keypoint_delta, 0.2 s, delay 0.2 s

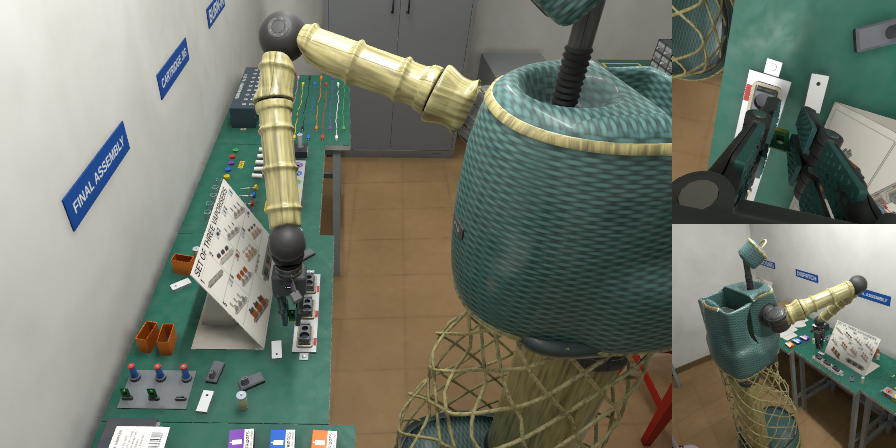R -109 988 936, 0 100 -1, -100 0 1, 19. Base. Camera 1104, 0 60 80, 100 0 0

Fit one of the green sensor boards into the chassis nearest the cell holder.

R529526524491500500510501500 B500500500
